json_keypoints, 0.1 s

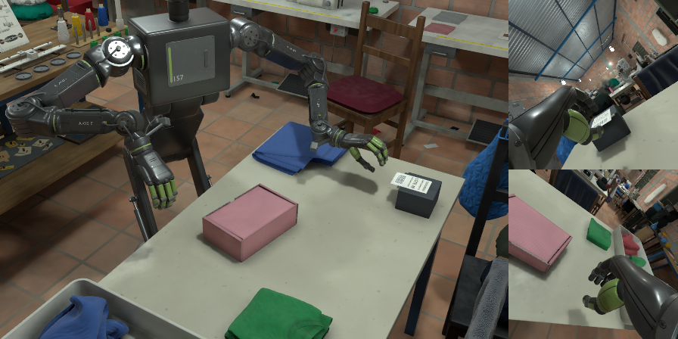R 435 -249 175, 0 0 -100, 97 25 0, 30, tips 15 24 125, 21 69 125, 4 70 125, -12 70 122, -27 72 109. L 513 444 116, 71 31 -63, -57 -27 -77, 30, tips 15 -24 125, 21 -69 125, 4 -69 125, -13 -70 122, -27 -72 109. Base. Camera 1605 -667 1059, -72 43 -54, 50 86 2
{"right": {"points": [434.9, -248.7, 295.2, 411.1, -255.2, 175.1, 459.8, -242.5, 175.3], "thumb": [14.9, 23.9, 124.7], "index": [21.2, 69.0, 125.4], "middle": [4.0, 69.5, 125.3], "ring": [-12.5, 69.8, 121.8], "little": [-27.4, 72.1, 109.3]}, "left": {"points": [428.3, 406.0, 191.7, 499.0, 437.0, 96.5, 527.6, 450.4, 135.2], "thumb": [14.7, -24.1, 124.6], "index": [21.3, -69.1, 125.1], "middle": [4.2, -69.0, 125.1], "ring": [-12.6, -69.7, 122.0], "little": [-27.4, -72.1, 108.9]}, "base": [0.0, 0.0, 0.000]}

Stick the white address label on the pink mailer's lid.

{"right": {"points": [435.1, -248.8, 295.0, 411.6, -255.1, 174.9, 459.8, -242.6, 175.1], "index": [21.2, 69.1, 125.4], "middle": [4.0, 69.8, 125.3], "ring": [-12.5, 69.8, 121.9], "little": [-27.4, 71.9, 109.3]}, "left": {"points": [427.4, 420.7, 182.7, 501.3, 457.9, 92.3, 525.6, 474.1, 132.4], "thumb": [14.5, -24.2, 124.7], "index": [21.3, -68.7, 125.5], "middle": [4.2, -69.5, 125.2], "ring": [-12.6, -69.6, 122.0], "little": [-27.4, -71.9, 108.9]}}
